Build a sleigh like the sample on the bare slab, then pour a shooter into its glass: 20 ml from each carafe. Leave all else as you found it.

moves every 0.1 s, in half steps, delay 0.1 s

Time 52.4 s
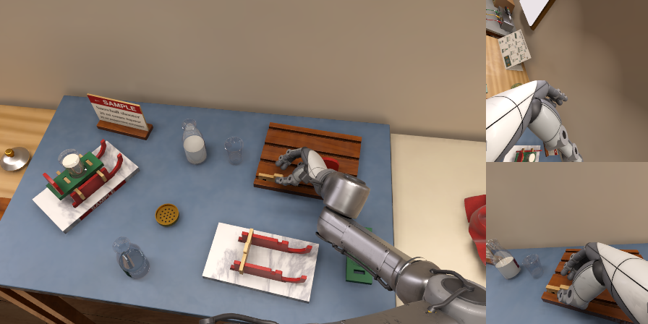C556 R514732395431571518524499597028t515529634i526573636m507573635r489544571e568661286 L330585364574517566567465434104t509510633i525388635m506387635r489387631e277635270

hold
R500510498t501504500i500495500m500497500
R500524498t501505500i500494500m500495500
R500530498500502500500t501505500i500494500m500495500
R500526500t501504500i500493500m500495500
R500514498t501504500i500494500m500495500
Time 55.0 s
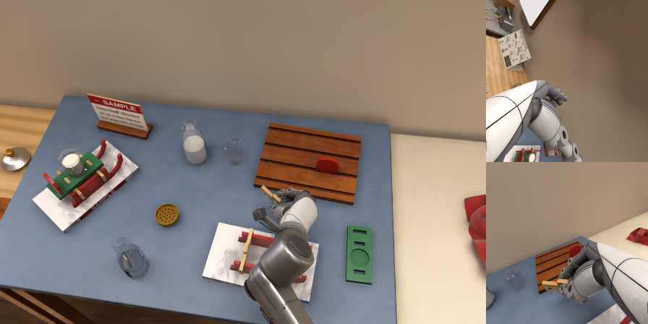C556 R511722368461571559583499556003t517539634i527557636m507559635r489545561e538695241 L330585364574517566567465434104t509510633i525388635m506387635r489387631e277634270

R489486449500540500500t502516494e411534471
R489488449500540500500e411530473
R489492449500540500500e411526477
R489496451500538500500
R489498451500538502500e433514489
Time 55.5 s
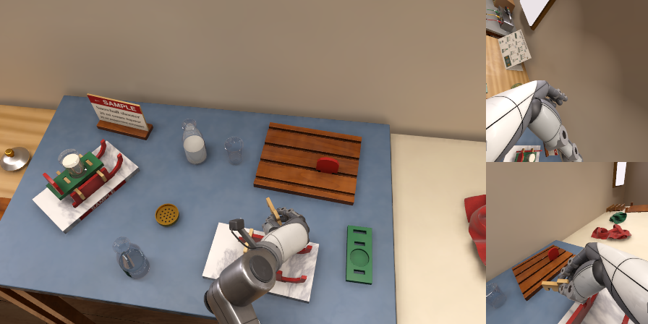C556 R510718355484571569597499523003t517539634i527557636m508559635r489547560e516703232 L330585364574517566567465434104t509510633i525388635m506387635r489387631e277635270

R489500451500540502500e464508498
R491502451500540500500e485506510
R491502453500538500500e487506513
R492504455500536500500e481508514
R493514467500528500500e479506508
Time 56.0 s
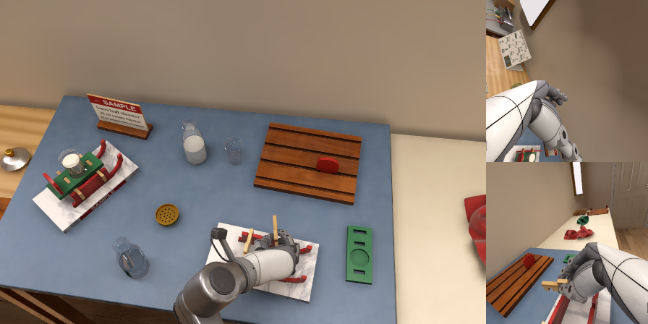C556 R508718343509570571599500488003t517539634i527557636m508559635r489547560e506705231 L330585364574517566567465434104t509510633i525388635m506387635r489387631e277634270

R494526478498518500500e478504502
R497520490498508502500
hold
R502502498
hold
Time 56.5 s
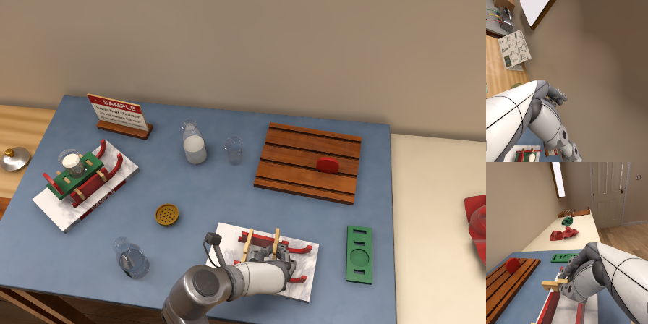C556 R507722338519570568597500474003t517539634i527557636m508559635r489547560e502706231 L330585364574517566567465434104t509510633i525388635m506387635r489387631e277634270

hold
R502500500500504502500
R504502500502508504500i496489496
R504506500503510506500
R504506500503508506500
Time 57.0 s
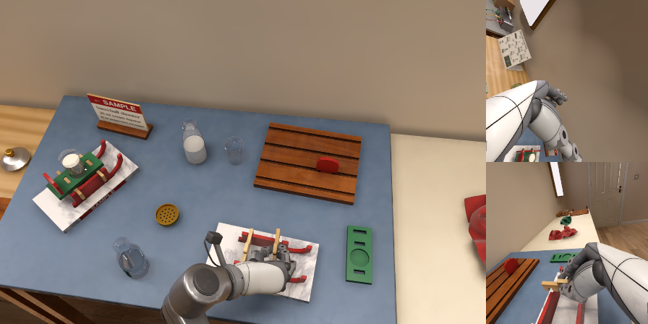C556 R508722338519571568596501471003t517539634i527557636m508559635r489547560e501706232 L330585364574517566567465434104t509510633i525388635m506387635r489387631e277634270

R504504500503508506500
R504504500503508506500
hold
hold
hold
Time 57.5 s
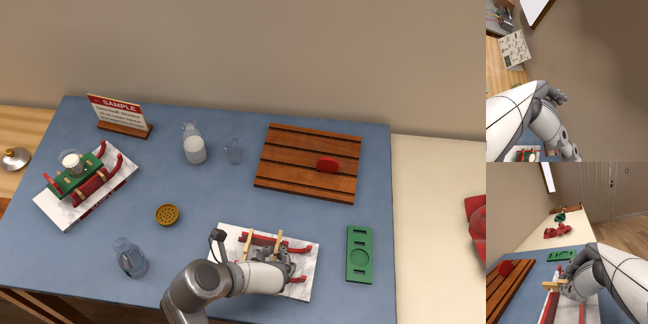C556 R508724338521570568594506465003t517539634i526557636m507559635r489547560e498707233 L330585364574517566567465434104t509510633i525388635m506387635r489387631e277634270

hold
hold
R504500498
R506500497
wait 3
R500500500500502500500
R500502500500502502500
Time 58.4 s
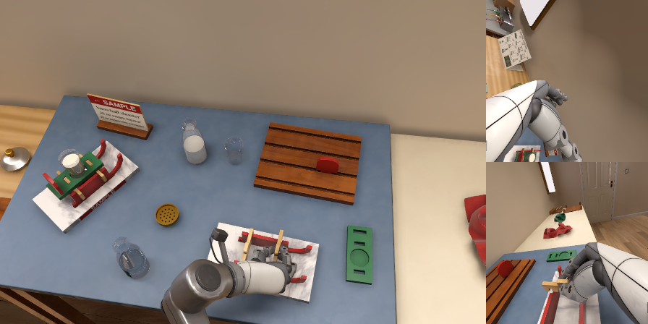C556 R508724338521570568594506465003t517539634i526557636m507559635r489547560e498706232 L330585364574517566567465434104t509510633i525388635m506387635r489387631e277634270

R500506500
R502510498
R504514498
R504516498
R502518498e506500499
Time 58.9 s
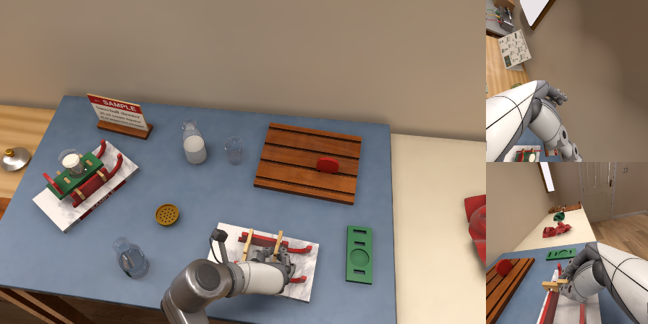C556 R508726338521570568593507464003t517539634i526557636m507559635r489547560e497707232 L330585364574517566567465434104t509510633i525388635m506387635r489387631e277634270

R502520498e506500499
R502520498e504500500
R502520498
R502516496
hold
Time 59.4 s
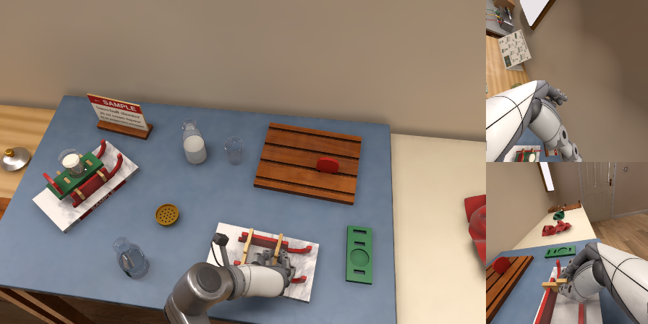C556 R508730338521570568593507464003t517539634i526557636m508559635r489547560e498706232 L330585364574517566567465434104t509510633i525388635m506387635r489387631e277634270

R502506496
hold
R502506496498502500500
R498504498498508496500
R494504499497512494500
R496504498499510494500
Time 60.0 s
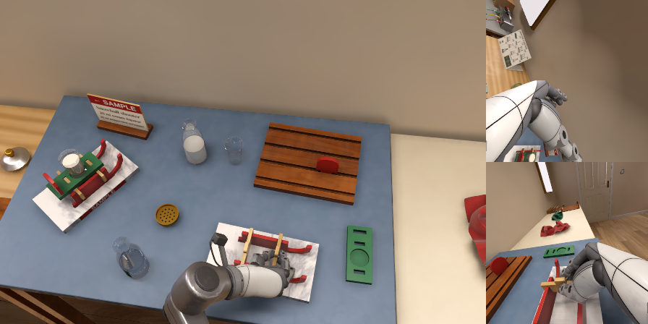C556 R508731338525570567592505461003t517539634i526557636m508559635r489547560e497707233 L330585364574517566567465434104t509510633i525388635m506387635r489387631e277634270

R500506496
R500508496502500500500
R498510496
R497510494502500500500
R501510494502500500500t504515495
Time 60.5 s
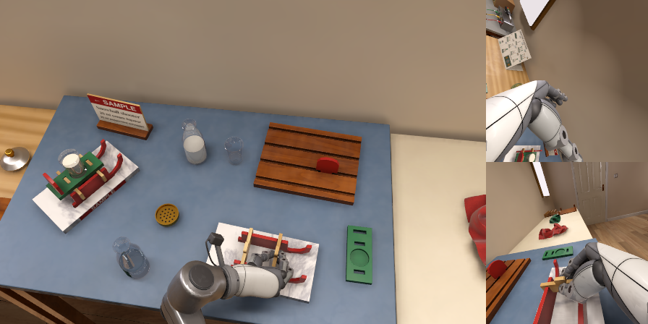C556 R508731338528568568591504459003t517540634i526557636m508560635r489547560e495707234 L330585364574517566567465434104t509510633i525388635m506387635r489387631e277634270

R501512494502500500500t504514496
R499512494502500500500t504515495
Rt504515495
Rt504515495
Rt504515495
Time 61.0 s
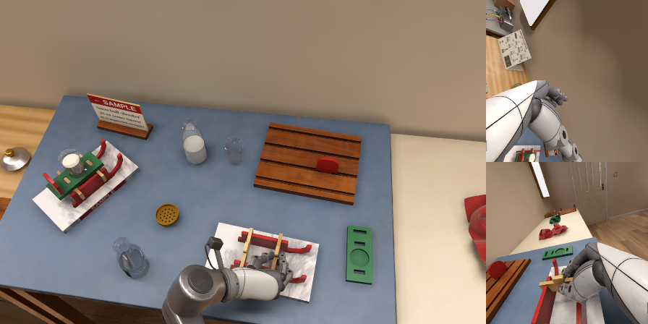C556 R508732338529566569591504459003t517539634i526557636m508560635r489547560e495707233 L330585364574517566567465434104t509510633i525388635m506387635r489387631e277634270

Rt504515495
Rt504515495
R498504498498502498500t504515495
R498504496499502494500t504515495
R500506496501498494500t504514495m498492496
R501508494504494498500t504514496
R497510494506502497500t504514495i497488495
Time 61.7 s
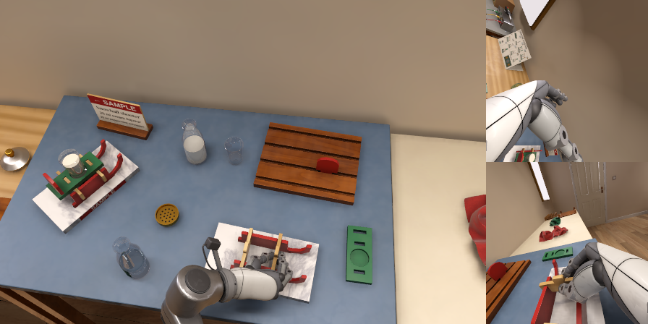C556 R508732338531565569591501458003t517540634i526557636m508560635r489547560e495707233 L330585364574517566567465434104t509510633i525388635m506387635r489387631e277634270

R495514494508510497500t504514496
R497514494510504497500t504515495
R499514494510496499500t504514495
R499514492510496499500t504514495e519496488
R499514492510500499500t504514496
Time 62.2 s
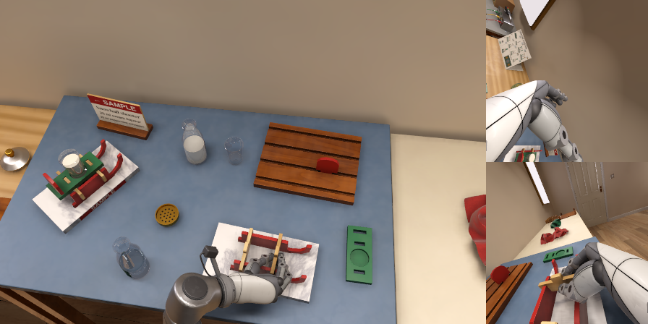C556 R507734338533559574591502458003t517540634i526558636m506560635r489547560e496706231 L330585364574517566567465434104t509510633i525388635m506387635r489387631e277634270

R499512494t504514496
R497510494502502500500t504514496
Rt504514495
R500508496t504514495
Rt503511497i498491497m500494498
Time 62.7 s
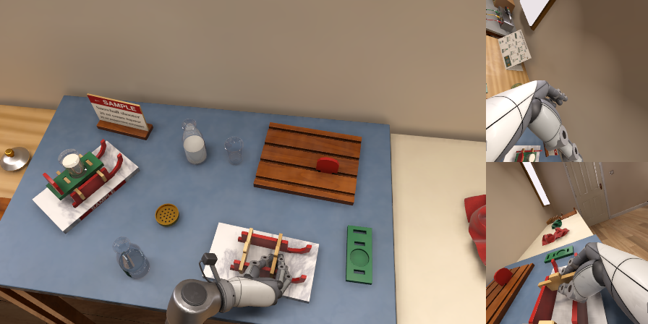C556 R507735337534554577591503458003t517540634i526557636m506560635r489547560e497706231 L330585364574517566567465434104t509510633i525388635m506387635r489387631e277634270

Rt501504499i499497499m500498499
Rt500499500i500501500m500501500
hold
Rt500499500i500501500
Rt500499500m500501500
Rt499496500i499503500m500503500
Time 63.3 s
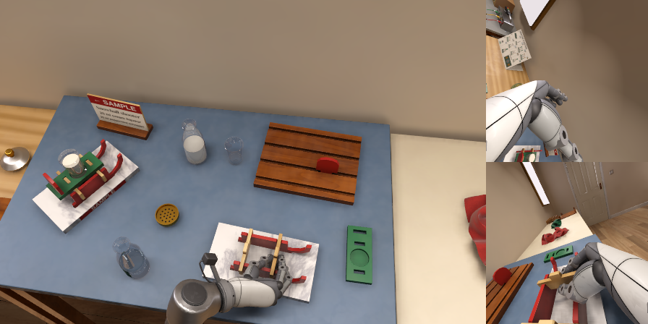C556 R507735337534555577591504458006t517538634i526560636m506562636r489547560e497706230 L330585364574517566567465434104t509510633i525388635m506387635r489387631e277634270

Rt499492500i500511500m500507499r500499503
Rt498488500i499512499m500509500r500497507
Rt498488500i500508499m500506500r500496506
Rt498490500r500498507
Rr500499507
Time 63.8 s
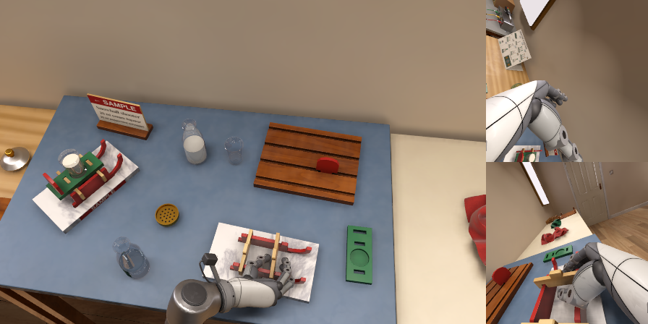C556 R507735337534555576590504458025t515529634i525571636m506571635r489544565e497706230 L330585364574517566567465434104t509510633i525388635m506387635r489387631e277634270

R500498498r500501507
R502480500t500497500r500500506
R502462500t500499500r500500505
R502450498t500502500r500500502
R502454498t501506500r500500498
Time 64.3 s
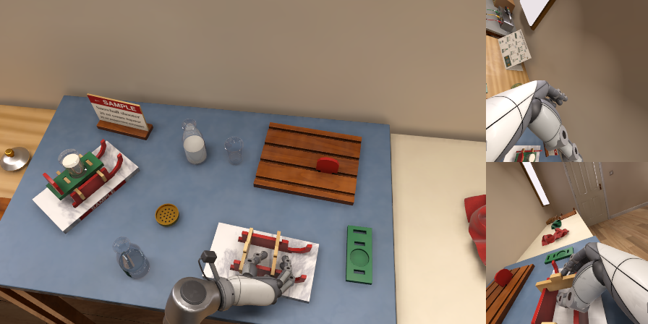C556 R507732337534555576590503458031t514523634i526571635m506571635r489543574e496706230 L330585364574517566567465434104t509510633i525388635m506387635r489387631e277634270

R502470498t501507500
hold
Rr500500499
hold
hold
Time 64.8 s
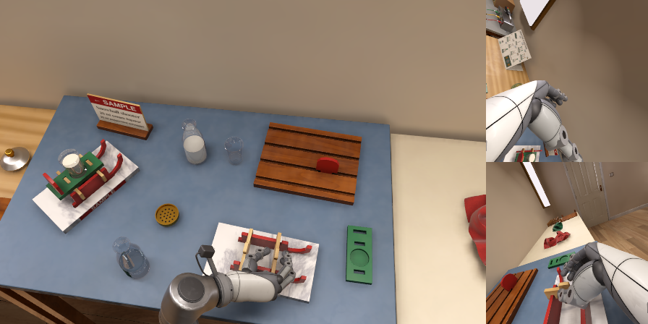C556 R507725337534555577591503458024t515531634i526571635m506571635r489543572e496706230 L330585364574517566567465434104t509510633i525388635m506387635r489387631e277634270

R504502500496498502500
R504502502492496505500e509500505
R504504502490494505500
R504504502488494505500
R506504501488494505500
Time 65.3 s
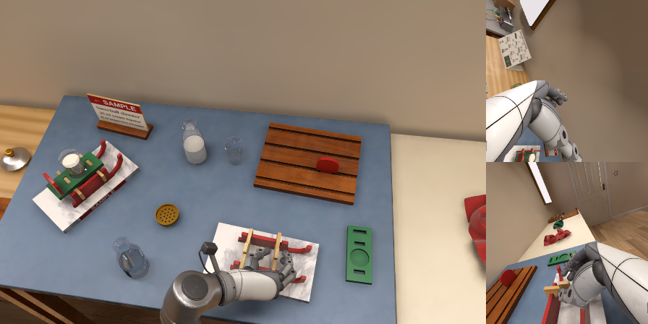C556 R507726338530560574592503460024t515531634i526571635m506571635r489543572e497706231 L330585364574517566567465434104t509510633i525388635m506387635r489387631e277634270

R504504502490494505500
R504504502491494507500
R504504502491496507500
R506504499490496505500
R504504500490496505500
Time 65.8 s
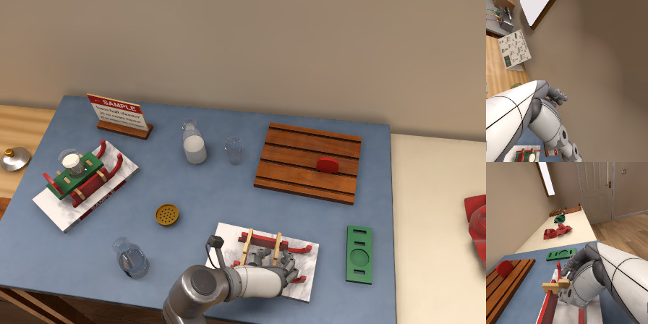C556 R508728338523568570593505464024t515531634i526571635m506571635r489543572e498706231 L330585364574517566567465434104t509510633i525388635m506387635r489387631e277634270

hold
R502500500498498502500
hold
hold
Ri500498500m500498500
Rt501503500i500495500m500495500
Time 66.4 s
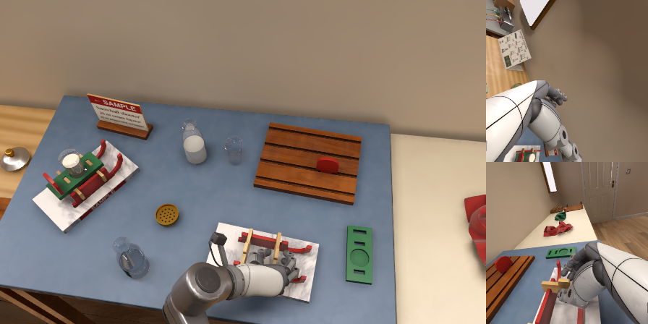C556 R508728338520571568594505466024t515531634i526571635m506571635r489543572e498706232 L330585364574517566567465434104t509510633i525388635m506387635r489387631e277634270

hold
Rt501503501i500495500m500495500
Rt500503501i500495500m500495500
Rt501503500i500495500m500495500
Rt501506500i500495500m500495500
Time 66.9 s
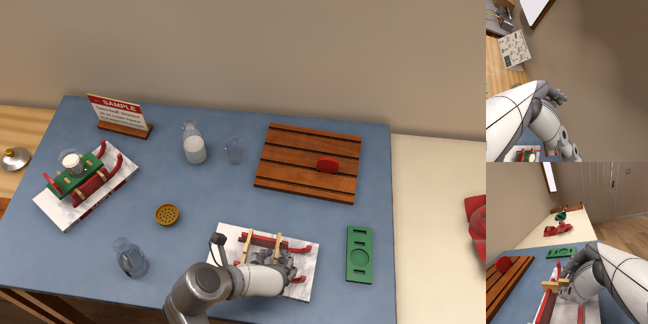C556 R508728338520571568594505466013t516534635i526563636m506564636r489543572e498706232 L330585364574517566567465434104t509510633i525388635m506387635r489387631e277634270

Rt501506500i500494500m500495500
Ri500494500m500495500
Rt500502499i499498499m500498499
Rt501509497i499497498m500496497r500500498
Rt502515494i498495497m500494496r500500497
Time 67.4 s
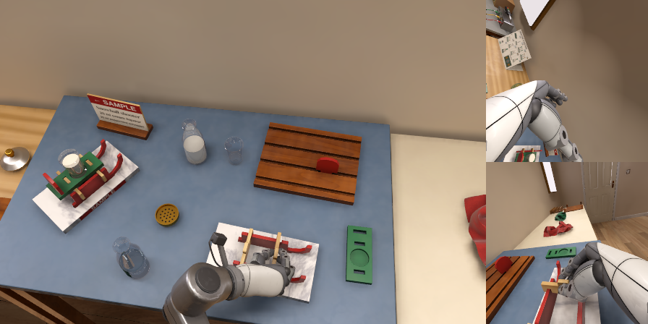C556 R508728338520571568594505466005t516537635i526558636m507560636r489543572e498706232 L330585364574517566567465434104t509510633i525388635m506387635r489387631e277634270

Rt502517494i498493497m500493496r500500497
Rt501516494i498492497m499492496r500500497
Rt501515495r500500497
Rt501515495r500500497
Rt501515495r500500497
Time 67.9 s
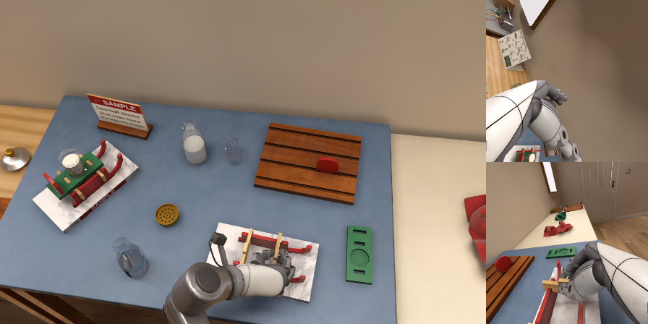C556 R508728338520571568594505466003t517540634i525559635m506560635r489543566e498706232 L330585364574517566567465434104t509510633i525388635m506387635r489387631e277634270

Rt501515495r500501497
R502500500500502498500t501515495r500501497
R502498500498502496500t501515495r500501497
R500498500497502494500t501515495m500492497
R500498498497502494500t501515495r500501498
R502500498498502496500t501515495
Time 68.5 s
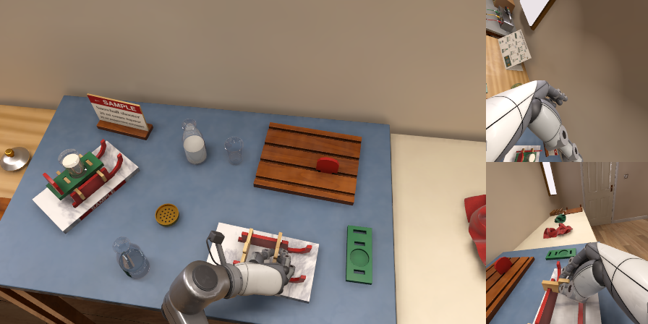C556 R508728339524571567594502465003t517540634i525559635m507560635r489545562e497707233 L330585364574517566567465434104t509510633i525388635m506387635r489387631e277634270

R502500498498502496500t501515495r500502499
R502498500497502494500t501515495
Rt501515495
R502498500498500496500t501515495
R500498498497502494500t501515495
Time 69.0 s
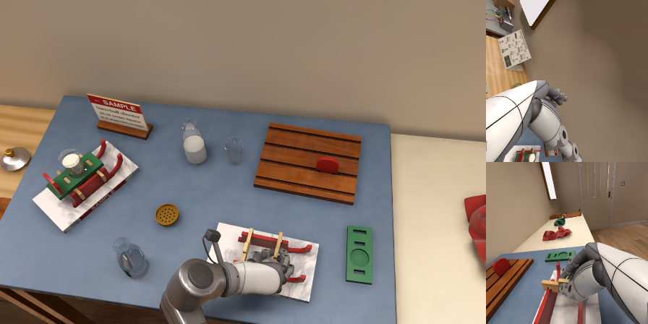C556 R508728339527571565593497464003t517540634i525559635m507559636r489547560e496707235 L330585364574517566567465434104t509510633i525388635m506387635r489387631e277634270

R500498498497502494500t501515495
Rt500515495
R502500500500500498500t500515495
Rt500515495
Rt500515495
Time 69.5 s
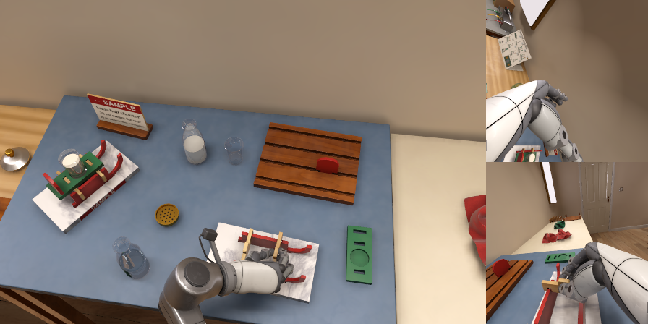C556 R508728339530571563593493463003t517540634i525559635m507559636r489547560e496708236 L330585364574517566567465434104t509510633i525388635m506387635r489387631e277634270

Rt500515495
Rt500515495
R504500498498500502500t500515495
R506500497t500515495
R506502499496500502500t500515495e505502508
R504504500494500503500t500515495e503502510
R502504500494500503500t500515494m499493496e499502510
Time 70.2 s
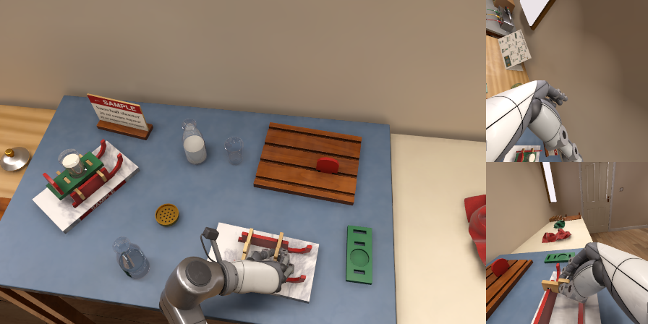C556 R508728339530572562593494463003t517539634i525559635m507559635r489547560e496708236 L330585364574517566567465434104t509510633i525388635m506387635r489387631e277634270

R502506500496500502500t500515494
R502508500496500500500t500515495i499493498
R502512500t500515495
R504514500t500515495
R504516500t500514496i498492497
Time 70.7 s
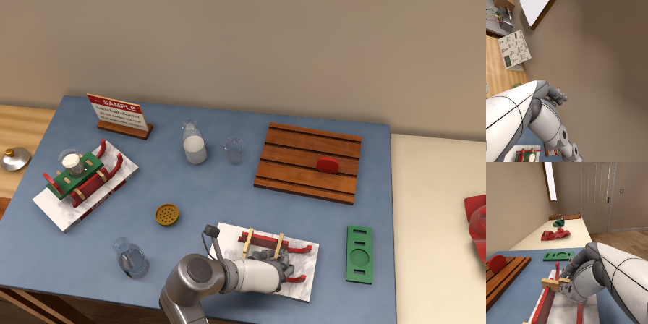C556 R508729338529575559593493463003t517540634i526559636m507559635r489547560e496708238 L330585364574517566567465434104t509510633i525388635m506387635r489387631e277634270

Rt500514496
Rt500514496
Rt500515495
Rt500515495
R504506502498500502500t500515495
R504504502494500501500t500515495
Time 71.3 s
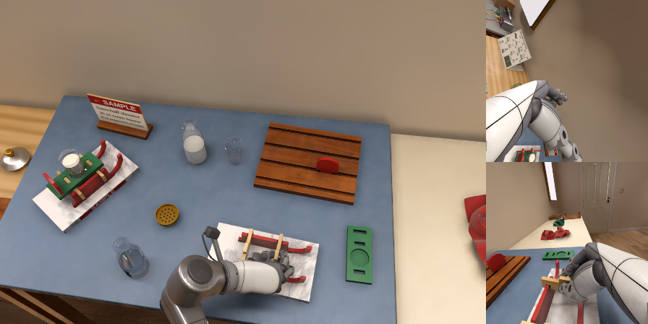C556 R508731338529575559593493464003t517540634i526559636m507559635r489547560e496708237 L330585364574517566567465434104t509510633i525388635m506387635r489387631e277634270

R502502504492500501500t500515495
R502500504490500501500t500515495
R502498504490500501500t499515495
R504496504492500503500t499515495
R504496502494500503500t499515495
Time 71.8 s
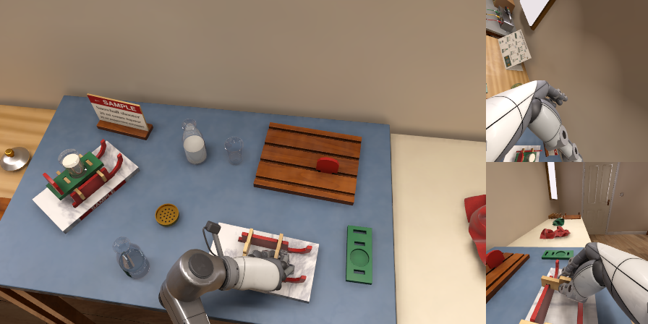C556 R508730339528579554593491464003t517540634i526559636m507559635r489547560e495708240 L330585364574517566567465434104t509510633i525388635m506387635r489387631e277634270

Rt499515495
R502498500t499515495
Rt499515495m500493497
Rt499515495
Rt499515495
